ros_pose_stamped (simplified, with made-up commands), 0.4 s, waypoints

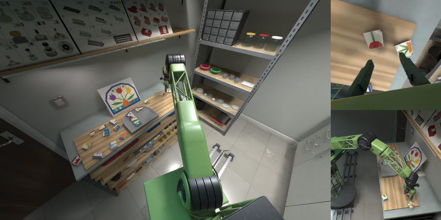R 1076 -240 966, -1 0 -100, 80 -61 -1, 67. Base. Camera 16 167 1740, 67 -24 -70, -34 -94 0
pose: {position: {x: 1.0765, y: -0.2397, z: 0.9658}, orientation: {x: -0.896, y: -0.444, z: 0.004, w: 0.002}}
gripper: {position: 0.0672}
base: {forward: 0.0000, left: 0.0000, turn_left: 0.000}

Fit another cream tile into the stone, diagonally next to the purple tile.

pose: {position: {x: 1.1148, y: -0.2914, z: 0.9330}, orientation: {x: -0.873, y: -0.488, z: 0.001, w: 0.000}}
